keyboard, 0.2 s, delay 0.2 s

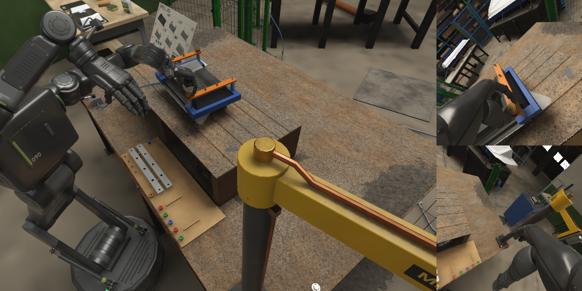R -271 452 595, -1 100 0, 94 0 -33, 96, tips 15 -12 123, 21 106 124, 4 106 125, -13 107 122, -28 104 102. L -165 693 968, 0 100 0, -88 0 -47, 5, tips 1 -33 124, 28 -61 125, 6 -44 70, -10 -42 62, -21 -40 55. Base. Camera 1090, -4 73 69, 100 5 0

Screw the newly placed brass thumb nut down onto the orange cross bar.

L> z12 thumb 11 5 0 index -10 -4 0
